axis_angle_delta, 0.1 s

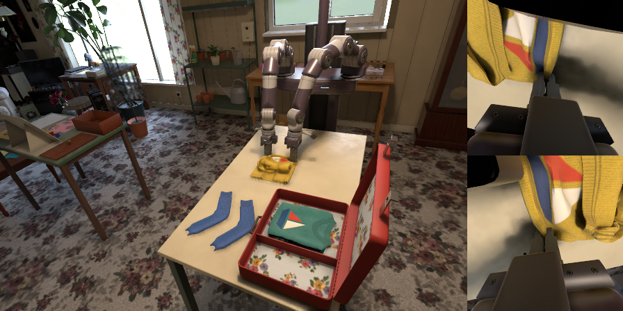R 522 -132 20, 12 0 -99, 99 0 12, 7. L 516 1 21, 14 0 -99, -99 1 -14, 7. Base. Camera 1585 287 770, -73 -43 -54, -44 89 -11

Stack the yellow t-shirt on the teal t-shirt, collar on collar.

right position: -0.2 0.0 -0.1; rotation: 0.32 0.95 -0.05 0.4; gripper: 0.0
left position: -0.2 0.1 -0.1; rotation: -0.54 0.84 0.02 0.9; gripper: 0.0
base: 0.0 0.0 0.0
